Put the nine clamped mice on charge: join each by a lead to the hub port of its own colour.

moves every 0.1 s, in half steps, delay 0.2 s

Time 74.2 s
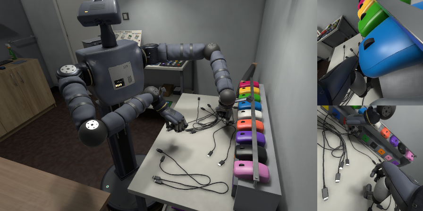C531 R513647432500600500594500465012t517527606i518566608m506543574r490540566l479539559e440600377 L583660458507599488488489401000t514462606i519449608m506456567r490459559l479460554e568577509

L503498499
L503498499m500500501r500500501l500500501
L505498497
L507500498
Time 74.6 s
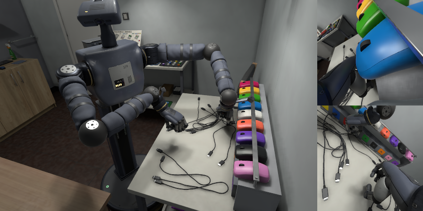C531 R513647432500600500594500465012t517527606i518566608m506543574r490540566l479539559e440600377 L584660458506599488488489401000t514462606i519449608m506456567r490459559l479460554e568577509

L508500496m500500501r500500501
Ll501500501
Lt504495497m500500502
Lt503494497i501506497m500500501
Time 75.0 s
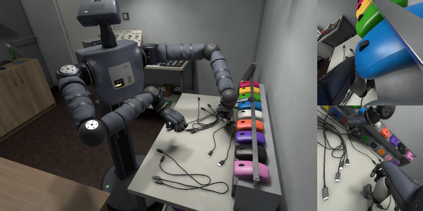C531 R513647432500600500594500465012t517527606i518566608m506543574r490540566l479539559e440600377 L584660458506599488488489401000t514462607i519449608m506456568r490459561l478460555e568578508

Lt503493496i501506496
Li501507495
Lt503492496
L507498498i502508495m500500499l500500499
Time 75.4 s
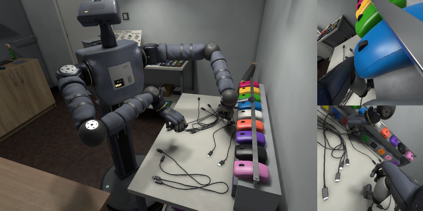C531 R513647432500600500594500465012t517527606i518566608m506543574r490540566l479539559e440600377 L584660457506599488488489401000t515462607i519449608m507456569r490459561l479460556e568578508

Lt504491495r500500499
L505496497t504490495i502509494
L505496497500502500500
Lt504489494i502510493m500500499r500500499
